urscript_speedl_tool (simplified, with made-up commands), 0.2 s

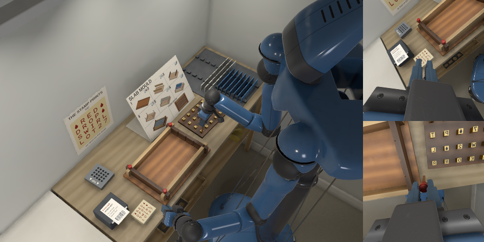R 136 1408 1095, -12 99 9, 59 -1 81, 18. L -42 1328 583, -43 62 66, 88 45 16, 10. Base. Camera 1580, 1 79 62, 100 -2 0

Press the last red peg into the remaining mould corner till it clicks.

right: speedl(in_tool([-0.138, -0.156, -0.018, 0.00, 0.00, 0.00]), a=5)
right: rq_move(254)
left: speedl(in_tool([0.000, 0.000, 0.000, 0.00, 0.00, 0.00]), a=5)
left: rq_move(228)
set_base([0.000, 0.000, 0.00])
